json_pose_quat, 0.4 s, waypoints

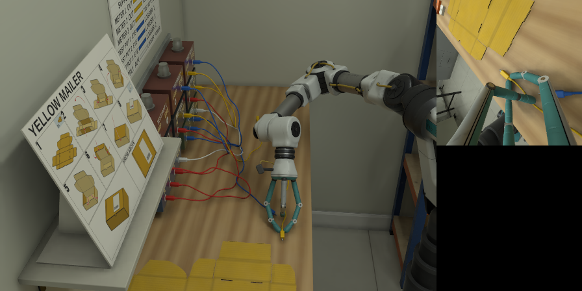R 448 -140 13, 22 58 -79, -28 -73 -62, 36, tips 0 53 154, 9 3 199, -9 4 199. Base. Camera 891 946 1038, -20 -82 -53, -97 25 -3
{"arm": {"position": [0.448, -0.140, 0.013], "rotation": [0.321, -0.929, 0.174, -0.060], "gripper": 0.036, "thumb": [0.000, 0.053, 0.154], "index": [0.009, 0.003, 0.199], "middle": [-0.009, 0.004, 0.199]}, "base": [0.000, 0.000, 0.000]}

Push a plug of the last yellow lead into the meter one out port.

{"arm": {"position": [0.447, -0.139, 0.008], "rotation": [0.319, -0.930, 0.174, -0.060], "gripper": 0.042, "thumb": [0.000, 0.053, 0.155], "index": [0.010, 0.012, 0.201], "middle": [-0.011, 0.011, 0.202]}}
